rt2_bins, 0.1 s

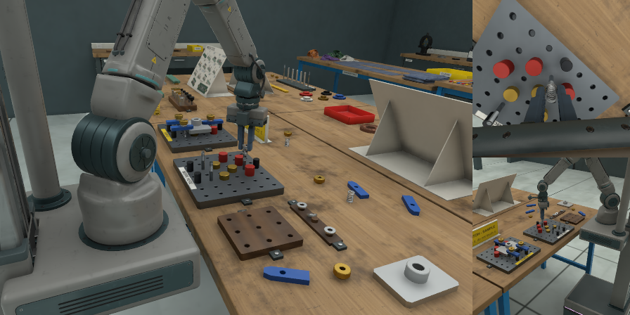R 446 257 99, 0 1 -100, 68 -73 -1, 17. Base. Camera 10 -590 460, 40 83 -39, 91 -42 3

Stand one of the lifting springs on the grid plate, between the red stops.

0 128 128 119 128 128 128 255 128 128 128
